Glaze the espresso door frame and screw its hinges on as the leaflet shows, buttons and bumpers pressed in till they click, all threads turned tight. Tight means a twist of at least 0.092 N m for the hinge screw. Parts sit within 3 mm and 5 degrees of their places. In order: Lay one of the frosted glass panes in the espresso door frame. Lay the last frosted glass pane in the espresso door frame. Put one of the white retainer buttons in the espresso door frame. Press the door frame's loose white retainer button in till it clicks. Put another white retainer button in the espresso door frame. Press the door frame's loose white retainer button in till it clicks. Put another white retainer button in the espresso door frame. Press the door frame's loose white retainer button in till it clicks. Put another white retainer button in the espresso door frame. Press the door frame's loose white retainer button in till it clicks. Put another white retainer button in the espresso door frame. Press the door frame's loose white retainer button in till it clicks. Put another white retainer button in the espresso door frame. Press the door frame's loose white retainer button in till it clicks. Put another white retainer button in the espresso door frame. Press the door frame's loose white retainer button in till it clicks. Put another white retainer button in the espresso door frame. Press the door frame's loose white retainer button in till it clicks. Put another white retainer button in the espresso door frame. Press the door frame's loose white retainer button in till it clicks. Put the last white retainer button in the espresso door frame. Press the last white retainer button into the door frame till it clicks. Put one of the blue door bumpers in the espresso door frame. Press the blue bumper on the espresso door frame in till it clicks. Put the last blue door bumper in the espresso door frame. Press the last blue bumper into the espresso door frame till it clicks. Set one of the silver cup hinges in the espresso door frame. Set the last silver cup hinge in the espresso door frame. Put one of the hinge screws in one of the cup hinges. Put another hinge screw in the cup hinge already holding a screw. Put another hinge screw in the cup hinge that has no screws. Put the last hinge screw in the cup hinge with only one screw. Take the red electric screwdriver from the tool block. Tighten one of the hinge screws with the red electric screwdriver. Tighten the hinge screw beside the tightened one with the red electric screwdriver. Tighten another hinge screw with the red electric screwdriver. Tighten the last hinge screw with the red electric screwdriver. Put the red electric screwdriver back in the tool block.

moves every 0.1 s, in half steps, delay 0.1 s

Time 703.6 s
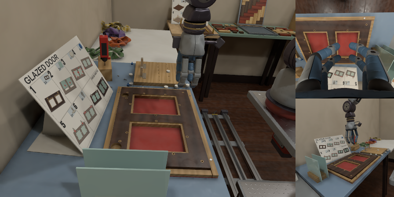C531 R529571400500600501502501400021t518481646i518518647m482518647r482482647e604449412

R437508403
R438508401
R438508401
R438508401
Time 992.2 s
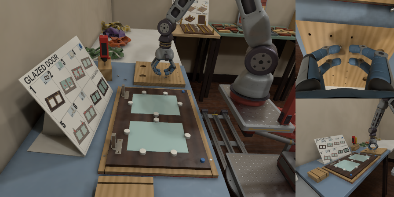C531 R524620518499600501400499494018t518483630i518517630m482517630r482483631e576482493

R497496493496540499500
R499496494497540500500
R499496494497540500500
R499498494497540500500
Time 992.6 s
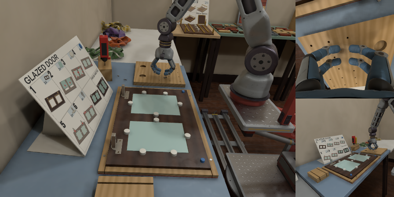C531 R524619517499600499403499522018t518483630i518517630m482517630r482483631e577481493

R498496496496540502500
R499496494496540502500
R499496494498540503500
R499498494499540502500
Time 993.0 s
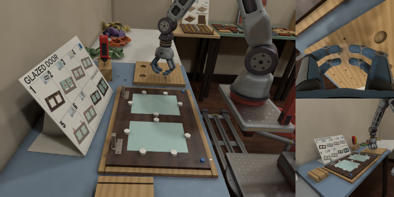C531 R524618515497600497413499549018t518483630i518517630m482517630r482483631e577481493

R500498493499540502500
R500498493496540502500
R500498493496540502500
R499500494498536503500
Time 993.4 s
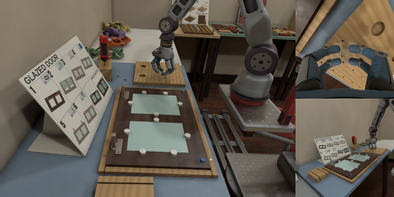C531 R523618514495600496431499572018t518483630i518517630m482517630r482483631e579480492

R498502496499526502500
R501502498500516500500
R500502500500508500500
hold
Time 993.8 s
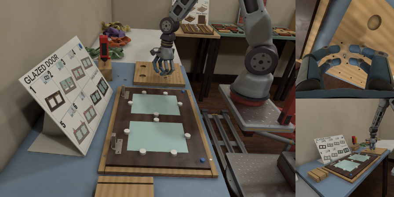C531 R523618513493600496446499584018t518483630i518517630m482517630r482483631e579480492

hold
hold
R500504500500506500500
R499510502500512500500
R498522503501512498500
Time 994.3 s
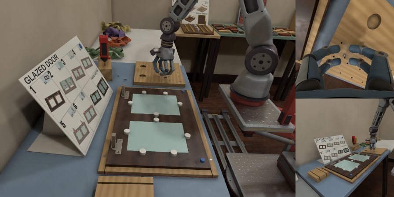C531 R523618513493600497449499586018t518483630i518517630m482517630r482483631e579480492

R498530503501510498500
R497532500
R500526500
R500516500
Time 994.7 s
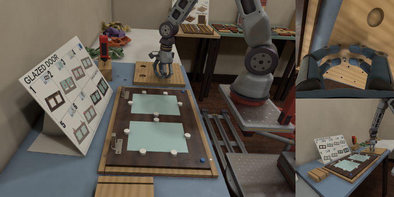C531 R523623514493600497455499589018t518483630i518517630m482517630r482483631e575482494

hold
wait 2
Rt500503500i500497500m500497500r500504500
Rt500505500i500495500m500495500r500505500
Rr500505500
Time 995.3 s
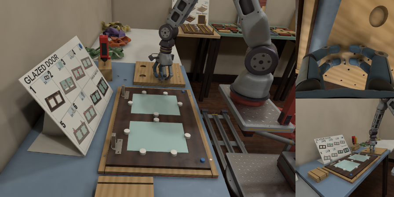C531 R523625514493600497455499589017t518483630i518517630m482517630r482483631e573483494

Rt500504500i500495500m500495500r500505500
Ri500495500m500495500r500505500
Rt500503500i500495500m500495500r500505500
Rt500503500i500495500m500499500r500501500
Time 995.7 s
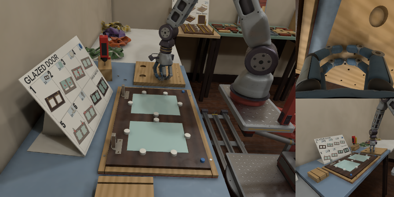C531 R523625514493600497455499589006t518489630i518511630m482511631r482489631e573483494

Rt500504500i500495500m500501499r500500499
Rt500504500m500501499
Rt500504500
Rt500500499i500498499m500497499r500503499
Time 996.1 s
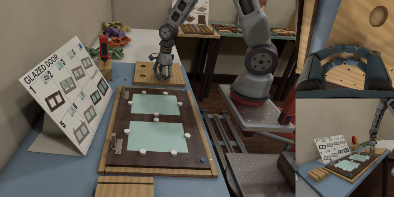C531 R523625514493600498455499589000t518492631i518506631m482512631r482489631e573483494

Rt500500498i500497497m500496498r500504498
Rt500501498i500496497m500495498r500505498
Ri500496498m500496499
Rm500496499
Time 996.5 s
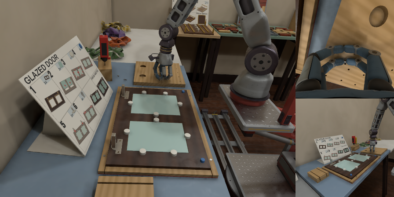C531 R523625514493600497455499589000t518492630i518505630m482511630r482491630e573483494

Ri500497499
R500502500
R501500498
R501496498
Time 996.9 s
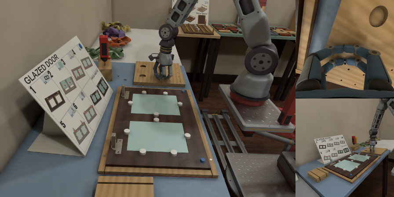C531 R523625514493600498455499589000t518492630i518505630m482511630r482491630e573483494

R500490500
R499486502
R498476499499500502500
R499458492497496505500
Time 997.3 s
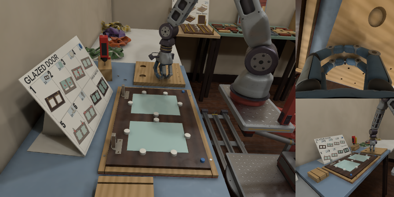C531 R523624514493600498455499589000t518492630i518505630m482510631r482491630e574483494

R495440479495490511500t500501499
R490428459491484516500
R484426437489482519500
R477430422486480520500
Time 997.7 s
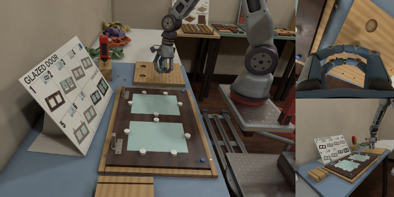C531 R522613509487599493449499586000t518492630i518505630m482510631r482491630e584477489

R476438414484478518500
R475448408484478518500
R474454405483478520500
R471460403482478519500
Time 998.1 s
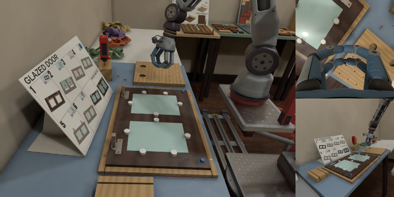C531 R516599492475595482437499578000t518492630i518505630m482510631r482491630e594472482

R472462401480478518500
R470466400480478518500
R470470400480478518500
R470474397478478517500
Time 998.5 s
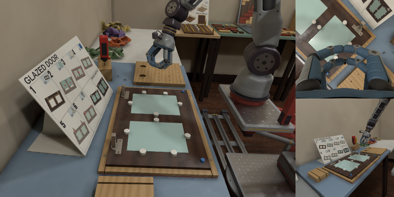C531 R510591471467588466426499567000t518492630i518505630m482510631r482491630e598471477

R470476397478478514500i500498498
R468480396478478514500
R468484396478478514500
R468486396475476514500i500498499
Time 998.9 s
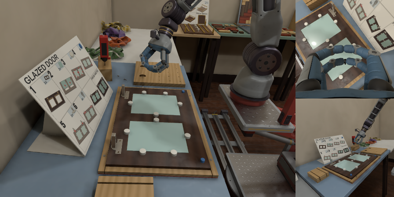C531 R504586450465579449417499555000t518492630i518505630m482510631r482491630e594472475

R468488396475476511500
R466490397475478511500
R467494395476478510500
R467498395474478509500
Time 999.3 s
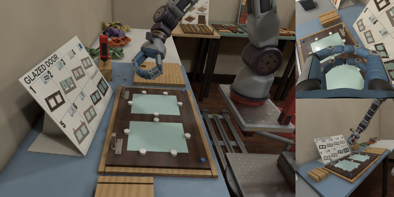C531 R497582428469566432409499541000t518492630i518505630m482510631r482491630e585475471

R466500392474478509500
R466504392474478509500
R467510395474478506500
R467516395472478505500
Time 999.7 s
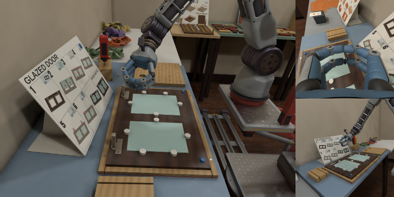C531 R491581405477552418404499526000t518492630i518505630m482510631r482491630e571482465

R467524395473478503500
R467536398473478503500
R470552407476480503500
R477576432477482501500
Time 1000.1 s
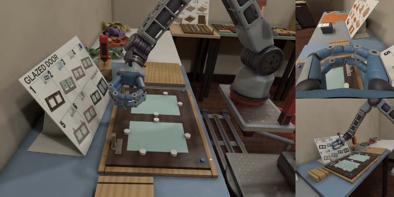C531 R484585384490536407401499511000t518492630i518505630m482510631r482491630e555495456

R485592455482486502500
R492600480490492500500
R499590492
R499568502
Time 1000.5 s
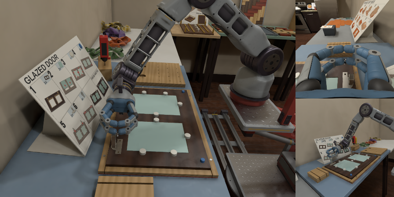C531 R481602373499525403400499500000t518492630i518505630m482510631r482491630e539513449

R500542503
R500518503
R500506500
hold
